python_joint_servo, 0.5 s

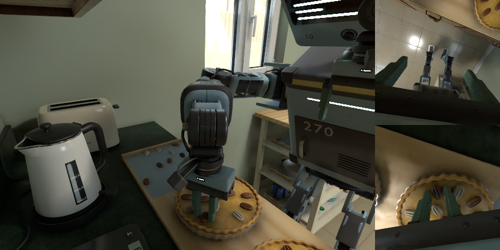R joints 124 10 -102 59 102 -86 25, 619 -77 54, 0 -1 -100, 38 -92 1, 25. L joints 145 28 -80 115 -56 99 -88, 339 82 251, 0 0 -100, 0 -100 0, 110. Torso joints 420. Base. Camera 875 185 413, -58 -73 -37, -78 63 -1
right.servo_j([2.157, 0.177, -1.778, 1.030, 1.782, -1.498, 0.436])
right.gripper.move(0.025)
left.servo_j([2.531, 0.495, -1.405, 2.013, -0.977, 1.724, -1.537])
left.gripper.move(0.110)
torso.move(0.420)
base.move(0.000, 0.000, 0.000)

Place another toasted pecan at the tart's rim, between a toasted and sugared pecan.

right.servo_j([2.199, 0.333, -1.786, 1.091, 1.794, -1.530, 0.160])
left.servo_j([2.529, 0.496, -1.406, 2.014, -0.978, 1.723, -1.537])
